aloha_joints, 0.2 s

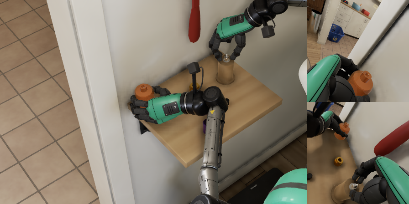R joints 57 78 -47 118 78 -57 9, 487 -277 90, 5 3 -100, 87 49 6, 20, tips 15 29 124, 24 64 125, 6 65 125, -10 40 66, -22 39 59. L joints 50 0 -64 78 -32 -86 156, 623 -61 40, 87 -29 -40, -31 -95 0, 45, tips 16 -13 124, 21 -72 125, 4 -74 125, -13 -73 122, -27 -88 110. Torso joints 229. Camera -20 659 1083, 43 -51 -74, -80 -59 -6
[0.877, 0.000, -1.109, 1.363, -0.563, -1.508, 2.728, 0.46, 0.016, -0.013, 0.124, 0.021, -0.072, 0.125, 0.004, -0.074, 0.125, -0.013, -0.073, 0.122, -0.027, -0.088, 0.110, 1.001, 1.359, -0.824, 2.064, 1.362, -0.995, 0.160, 0.21, 0.015, 0.029, 0.124, 0.024, 0.064, 0.125, 0.006, 0.065, 0.125, -0.010, 0.040, 0.066, -0.022, 0.039, 0.059, 0.229]

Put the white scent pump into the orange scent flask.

[0.876, 0.000, -1.108, 1.359, -0.561, -1.505, 2.731, 0.31, 0.016, -0.043, 0.118, 0.020, -0.056, 0.121, 0.004, -0.063, 0.122, -0.012, -0.068, 0.121, -0.027, -0.089, 0.110, 0.997, 1.356, -0.827, 2.061, 1.357, -0.990, 0.158, 0.21, 0.015, 0.029, 0.124, 0.024, 0.065, 0.125, 0.006, 0.064, 0.125, -0.010, 0.040, 0.066, -0.022, 0.039, 0.059, 0.229]
